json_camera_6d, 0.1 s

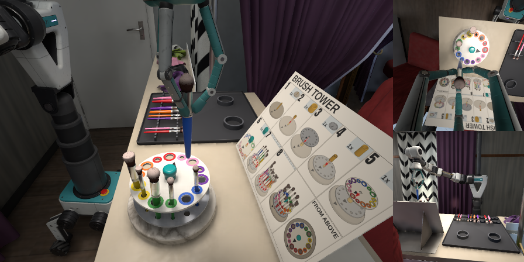R -14 -38 344, 6 85 53, 34 -52 78, 12, tips 0 -10 198, 14 9 199, -9 6 198. Base. Camera 466, 0 -83 -56
{"arm": {"position": [-0.014, -0.038, 0.344], "rotation": [-0.937, -0.133, 0.322, 0.343, -0.516, 0.785], "gripper": 0.012, "thumb": [0.000, -0.010, 0.198], "index": [0.014, 0.009, 0.199], "middle": [-0.009, 0.006, 0.198]}, "base": [0.000, 0.000, 0.000]}

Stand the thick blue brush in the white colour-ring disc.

{"arm": {"position": [-0.012, -0.031, 0.333], "rotation": [-0.932, -0.128, 0.341, 0.356, -0.506, 0.785], "gripper": 0.000, "thumb": [0.000, 0.004, 0.193], "index": [-0.007, -0.002, 0.190], "middle": [0.011, -0.003, 0.189]}, "base": [0.000, 0.000, 0.000]}
